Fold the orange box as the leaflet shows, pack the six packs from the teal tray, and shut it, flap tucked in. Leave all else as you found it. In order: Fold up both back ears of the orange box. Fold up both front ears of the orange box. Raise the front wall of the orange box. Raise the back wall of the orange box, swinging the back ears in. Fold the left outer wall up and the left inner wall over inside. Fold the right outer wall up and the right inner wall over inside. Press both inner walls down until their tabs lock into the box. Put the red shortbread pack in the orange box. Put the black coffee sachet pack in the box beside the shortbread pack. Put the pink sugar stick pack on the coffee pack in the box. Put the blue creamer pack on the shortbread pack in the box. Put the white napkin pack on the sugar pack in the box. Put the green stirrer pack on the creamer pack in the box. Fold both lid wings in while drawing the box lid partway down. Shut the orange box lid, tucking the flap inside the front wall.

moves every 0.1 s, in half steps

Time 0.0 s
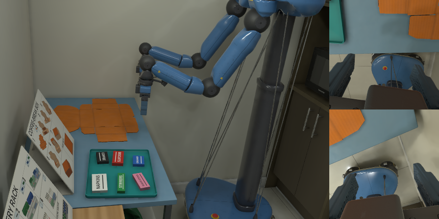C523 R483682755500600500498500600094e562634754 L490670639500600500498500600094e566635644

R500500500500500500479 L500500500500500500487
R489504505 L488512511
R472510513500500500460 L468530528500500500462
R466514514500500500460 L461534534
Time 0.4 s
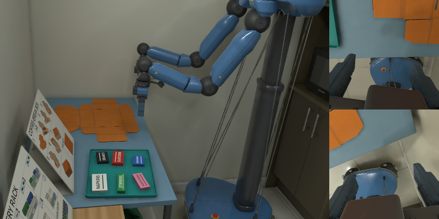C523 R479684756500600500498500600089e559633755 L486674643500600500498500600085e564634645

R472512511500500500460 L468528528500500500460
R478508509500500500460 L474522522500500502460
R481506508500500502460 L480520519500500502460
R474510512500500502460 L480518519500500500460
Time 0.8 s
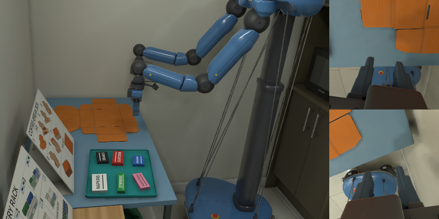C523 R474686758500600500498500600038e554630756 L480679647500600500498500600034e559632646

R457516518500500500461 L478520520500500500466
R460514515 L466532529
R481506506 L448548543
L455538537
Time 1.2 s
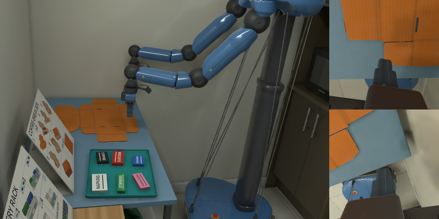C523 R467689761501600500498500600000e547624757 L471688655501600500498500600000e552626649

L481516517
hold
L504496499
R502498500
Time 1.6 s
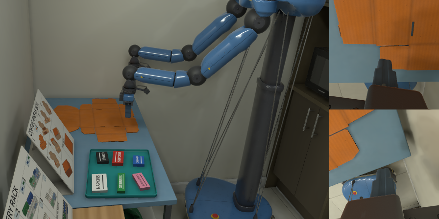C523 R467689761500600500498500600000e547624757 L470689656500600500498500600000e549624650

hold
hold
R498502500
R498500500
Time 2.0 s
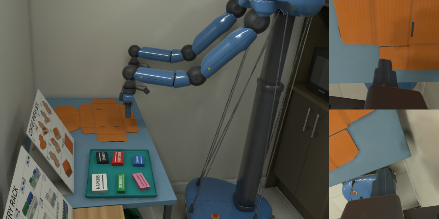C523 R467689761500600500498500600000e547624757 L470689656500600500498500600000e549624650

hold
hold
hold
hold
B502499501
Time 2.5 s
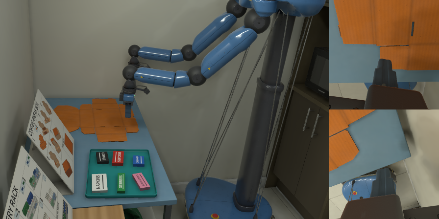C523 R467689761500600500498500600000e546624757 L470689656500600500498500600000e549624650

B506497504
B511496506
B515495508
B519493510
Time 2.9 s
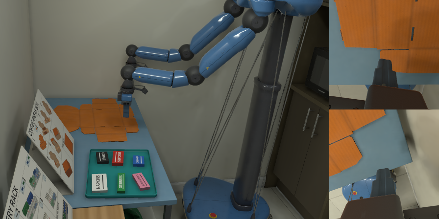C523 R463688760500600500496500600000e541624757 L468688655500600500496500600000e546624650

B522491512
B524491514
B526490516
B529489516
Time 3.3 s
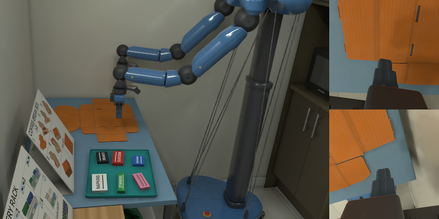C523 R448689757500600500492500600000e528624757 L458689652500600500492500600000e537624651

R500500500 B531489517
B531489518
B531488518
B531488517
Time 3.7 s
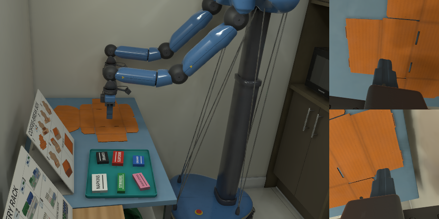C523 R431689752500600500486500599000e511624756 L446689647500600500486500599000e526624651

B531489517
B529489517
B527490516
B524491514
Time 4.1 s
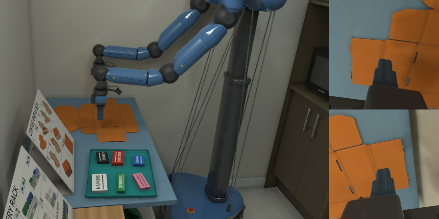C523 R416689746500600500481500598000e495624755 L436689643500600500481500598000e516624650

B522492512
B518493510
B515494508
B511496506
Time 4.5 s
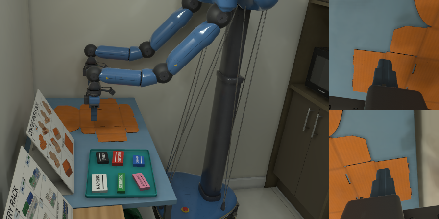C523 R406689742500600500478500598000e485624754 L429689640500600500478500598000e509624650

B507498504
hold
hold
hold
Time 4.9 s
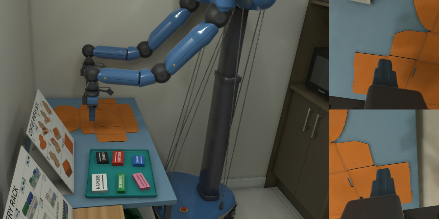C523 R404689741500600500477500597000e483624753 L428689639500600500477500597000e507624649

hold
hold
hold
hold
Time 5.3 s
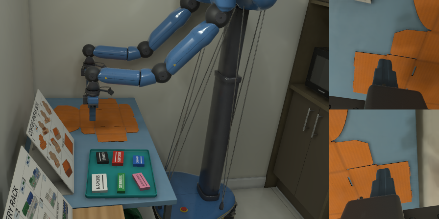C523 R404689741500600500477500597000e483624753 L428689639500600500477500597000e507624649

hold
hold
R502500500 L502500500
R500510500e500510500 L500510500e500510500
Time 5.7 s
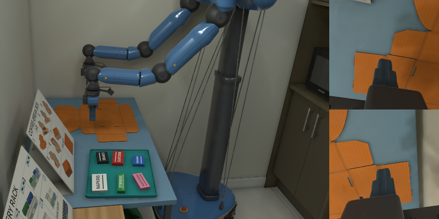C523 R404689741500600500477500597000e483624753 L428689639500600500477500597000e507624649

R500524500e500526500 L500524500e500526500
R500532500e500534500 L500532500e500534500
R500528500e500530500 L500528500e500530500
R500514500e500516500 L500514500e500516500
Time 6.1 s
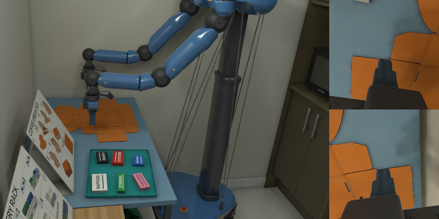C523 R404695741500600500477500597000e483630753 L428695639500600500477500597000e507630649

hold
hold
hold
hold
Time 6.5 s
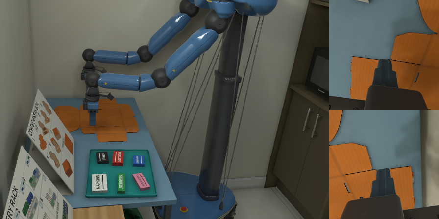C523 R404695741500600500477500597000e483631753 L429695639500600500477500597000e507631649

R498524494 L498524500
R496546488 L494546500
R496552484500498500500 L492554500500498500500
R494550486 L494552502
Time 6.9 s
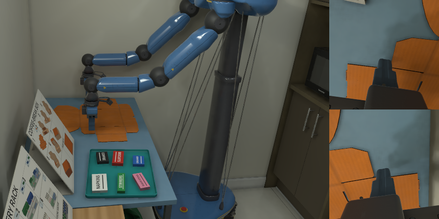C523 R404702739501600500477500597000e480628752 L428702639501600500477500597000e505629649

R498542490 L498542502
R500532496 L500532502
R502516500 L500516502
hold
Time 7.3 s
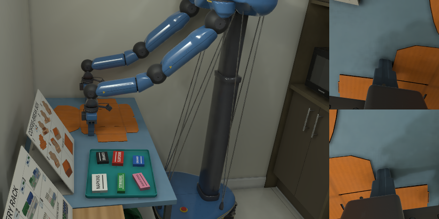C523 R403710737500600500476500597000e477625751 L427710639500600500476500597000e502626649

hold
R504506494 L500506504
R506504490 L500504510
R506504486 L498504514
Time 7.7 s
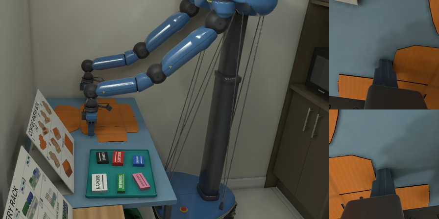C523 R403710737500600500476500597000e477626750 L427710640500600500477500597000e502626649

R504502488 L498502512
R502492490 L498492508
R502480492 L498482508
R504470488 L498470512
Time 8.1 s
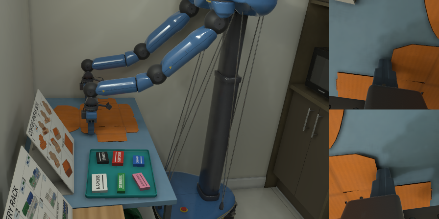C523 R403708736500600501477499597000e479627750 L426709641501600499476501597000e503627650

R506466484 L498466516
R506468482 L498468518
R506478484 L498476516
R502500502 L502498500
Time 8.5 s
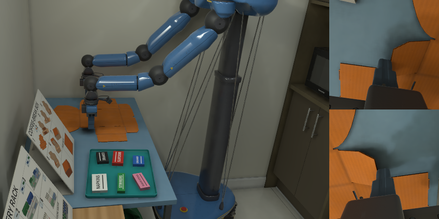C523 R404702734500600501477499597000e481628749 L426702642500600499476501597000e504628651

R496522520 L506522482
R494538520 L504540480
R498544506 L500544492
R502528494 L500528506
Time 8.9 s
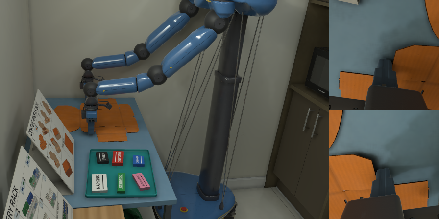C523 R403709736501600500477500597000e478626750 L427709640501600500477500597000e502627649

R504504486 L498504514
R506480482 L498482518
R505462478498500500500 L495462522
R509458470492500498500 L493456530506500502500
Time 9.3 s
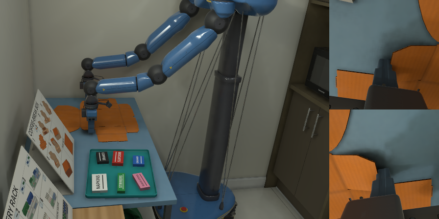C523 R404706734500600500476500597000e480628749 L426706642501600499476501597000e503627650

R511462464488500496500 L491460538514500504500
R511470456484500496500 L489470546518500504500
R513480450482500494500 L489480550518500504500
R513488446482500494500 L487488554518500506500
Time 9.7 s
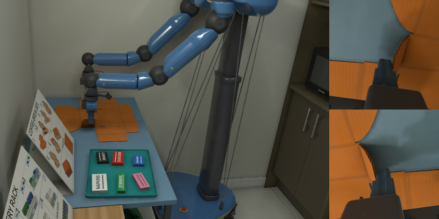C523 R406698727502600491476509597000e482629749 L425698649498600509477491597000e504629652

R513490444482500496500 L485490558518500506500
R515502444484500496500 L487502558516500504500
R515514446486500496500 L487514554514500504500
R513528448494500498500 L487528550506500502500
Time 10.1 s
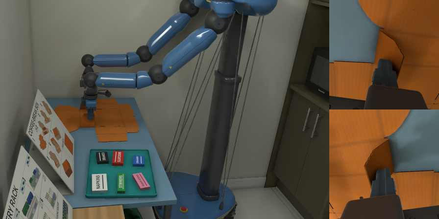C523 R409699713506597478477523595000e482629746 L421699663495597522477477595000e503627654

R511538454504500502500 L489538546496500498500
R509540468514500504500 L491542534486500496500
R506536480518500506500 L494536520482500496500
R502522490512500504500 L498520510488500498500
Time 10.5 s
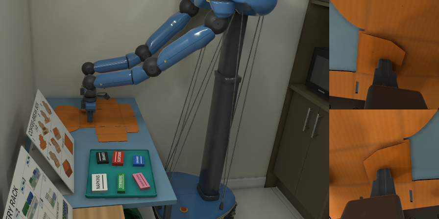C523 R411707705503599487477514596000e481626740 L419707671497599514477486596000e495620660

R502504498 L500502502
R502474504502500500500 L504474498498500500500
R502444508 L504444496496500498500
R506430514504500502500 L512430492496500498500
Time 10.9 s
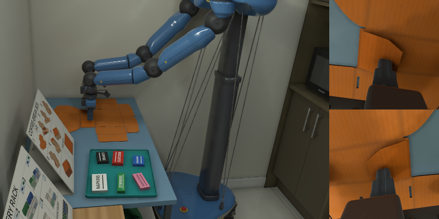C523 R411702705503599489476511597000e483628740 L420702671498599510477489597000e498623661

R519428534506500502500 L534428479496500498500
R533436555506500502500 L557438465494500498500
R548462573508500502500 L577462456492500498500
R558490583508500500500 L589490454492500498500
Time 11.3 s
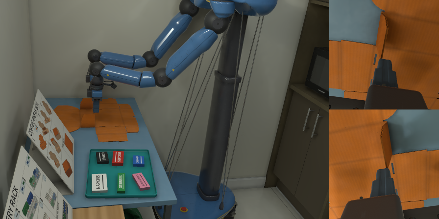C523 R418689716501600494476506597000e493637746 L431689664498600506476494597000e512635658

R564514581506500500500 L593514458494500496500
R570528574504500500500 L595528466496500496500
R572538568504500500500 L595538474
R571544562504500500500 L594544478498500498500
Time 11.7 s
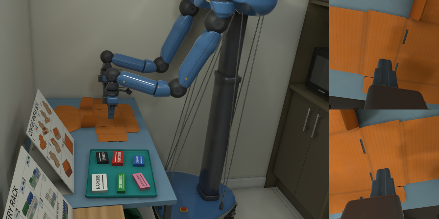C523 R433695733500600497476503597000e509646754 L451695657499600503476497597000e531645656

R573546560 L592546478496500498500
R573546560504500500500 L592546478
R571546560 L592546480498500500500
R563540553 L582540484498500500500
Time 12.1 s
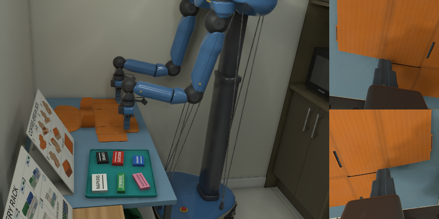C523 R447704745500600499476501597000e528651760 L469704652500600501476499597000e552651656

R539522529 L548522491
R512508510502500500500 L514508496
hold
hold
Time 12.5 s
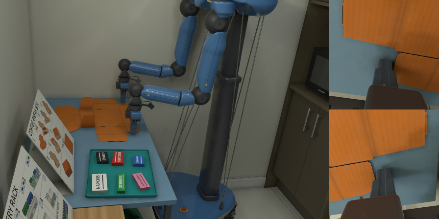C523 R454708750500600500476500597000e533651761 L478708650500600500476500597000e558651656

hold
L502498502
R502496500
R502496500
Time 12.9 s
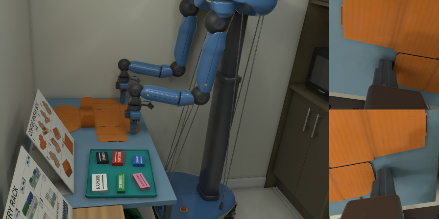C523 R454708750500600500476500597000e533651761 L478708651500600500476500597000e558651656

hold
L500500500
hold
hold
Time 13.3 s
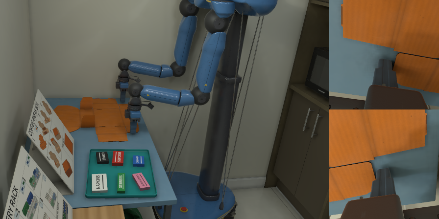C523 R454708750500600500476500597000e533651761 L478708651500600500476500597000e558651656

R504506496 L502504506
R508516490 L502514514
R508516488 L502516516
R504506490 L500508512
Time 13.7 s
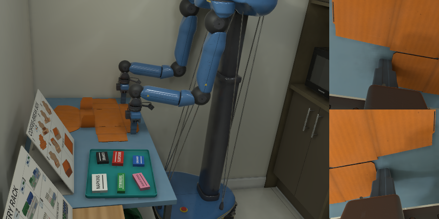C523 R455710748500600500476500597000e534651761 L478710653500600500476500597000e558651657

R504494492 L498496508
R504484492 L498484508
R502474490 L498472512
R504468486 L496468514
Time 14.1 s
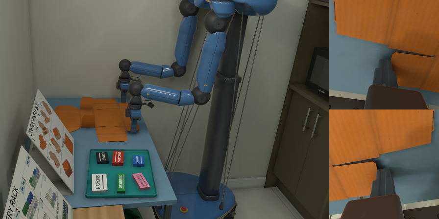C523 R455707748500600501476499597000e534651761 L478707654500600499476501597000e558651657

R506468484 L494468516502500500500
R506474482 L494472520
R502490494 L498490508
R496512514 L504512486
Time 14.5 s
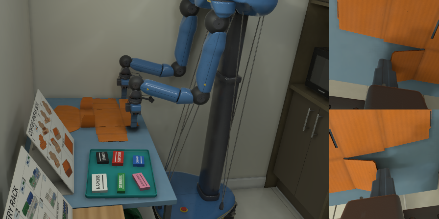C523 R456701746500600501476499597000e534651761 L478702655500600499476501597000e557651657

R494532520 L504532480
R496546512 L502546488
R502538500 L500538502
R504516490 L498516510
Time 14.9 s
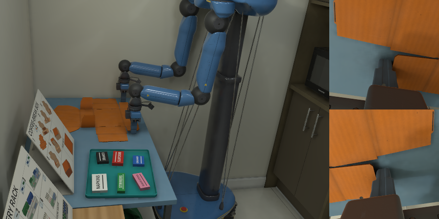C523 R455710749500600500476500597000e534651761 L478710653500600500476500597000e558651657

R504488484 L496488516
R506466480 L496466520
R507458474494500498500 L493458526506500502500
R507460468488500496500 L491460534510500504500
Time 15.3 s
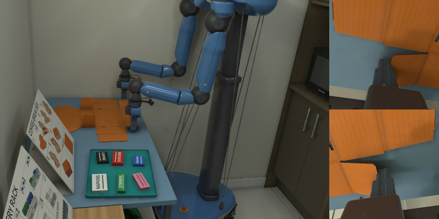C523 R456704746500600500476500597000e534651761 L478704656500600500476500597000e557651657

R509466460484500496500 L489464542516500504500
R511474452482500496500 L487472548518500504500
R513484448482500494500 L485484552518500504500
R513488446482502494500 L485486554518500506500
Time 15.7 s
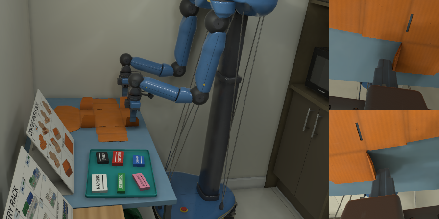C523 R458698737503599489476511596000e533651760 L476698664498599510476490597000e556651657

R513496442482500496500 L485496556518500506500
R515508444484500498500 L487510556516500504500
R515524448492500498500 L489524552
R513536450502500500500 L489536548498500500500
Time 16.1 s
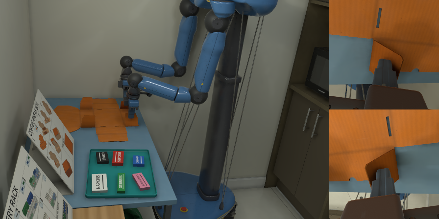C523 R461699724505597478477523595000e534651760 L472700678495597522477477595000e554651658

R509540462510500502500 L489540540490500498500
R505540476516500504500 L493538526484500496500
R502528488514500504500 L496528512486500496500
R502512494 L500514504
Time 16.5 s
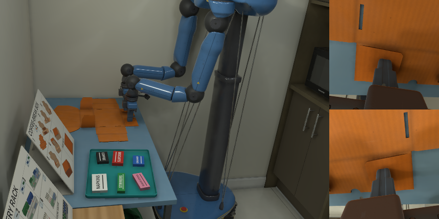C523 R463708717504599488476513596000e533651759 L471708684497599512476488596000e550650660

R502476500502500502500 L500476498498500500500
R504434506504500502514 L502432496496500500514
R506414510504500504506 L500412500494506502506
R510420516502500510510 L500422510492518504509
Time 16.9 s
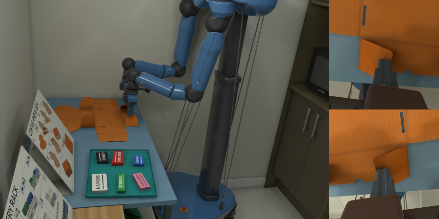C523 R463696718501600490476510597000e534651759 L471696684496600509478490597000e550650660

R515446522499502524500 L500446518488534512500
R519476524495502542516 L501474524484552520512
R521492528493502554500 L501492528485562524500
R521498530491502558523 L501498530485562524510
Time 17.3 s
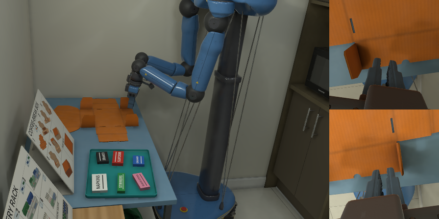C523 R467689723472595488476505597018e551651768 L470689689485599502515500599014e552651661

R519500530491502558500 L499498532485562526500
R519500530491504558505 L497502534483564526506
R509506526491502554500 L497502532483562524500
R496516520493500546500 L497502532485562524506
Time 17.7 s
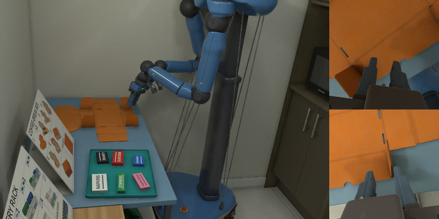C523 R470689730435574483476501597032e573642785 L470689696466594501557520579025e559651660

R494516512495500530500 L497502532485564526500
L497500532485564526505
R500502500500500504500 L497500532485562524500
L499502532485562524500
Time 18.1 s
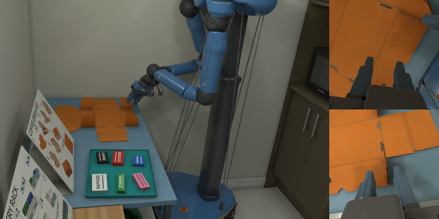C523 R469691731426564482476500597032e576639789 L469689703451587511582541540036e565651656

L499500524488546518500
L500500510496520508500
L500500504500504502500
L500500500
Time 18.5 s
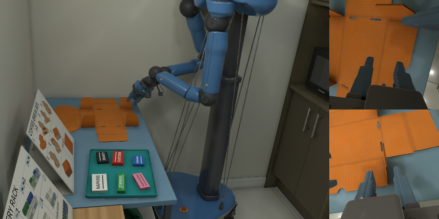C523 R469691731426564482476500597032e576639789 L469689707447583517584550520036e568651655

hold
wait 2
L500500498
hold
hold
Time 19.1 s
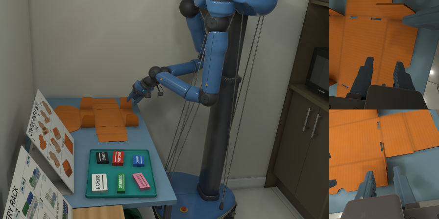C523 R469691731426564482476500597032e576639789 L469689706447583517584550521036e568651655

R498502500500500500492
R488510496
R476520495500500500484
R470524495
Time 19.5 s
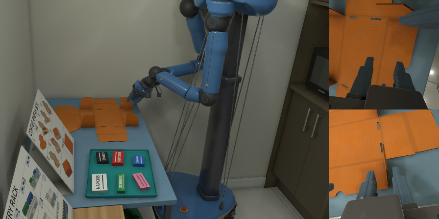C523 R467694731425564482476500597021e575641786 L469689706447583517584550521036e568651655

R472524495500500500479
R484514496
hold
hold
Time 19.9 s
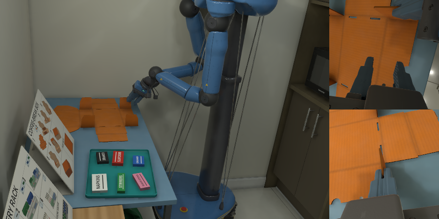C523 R463696730425564482476500597002e572643783 L469689706447583517584550521036e568651655

R500504502500500496500
R492500500504500482500
R486496498509500468500
R482494496511500462500 L498502500
